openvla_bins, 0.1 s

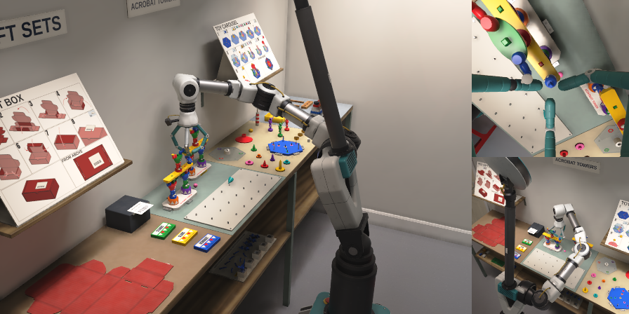R -184 7 2117, 0 91 41, 1 -41 91, 25, tips 0 -19 167, 16 10 167, -16 9 167. Camera 1002, 0 -91 -40

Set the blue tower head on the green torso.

128 134 131 128 129 127 36 128 128 128 128 128 128 128 128 128
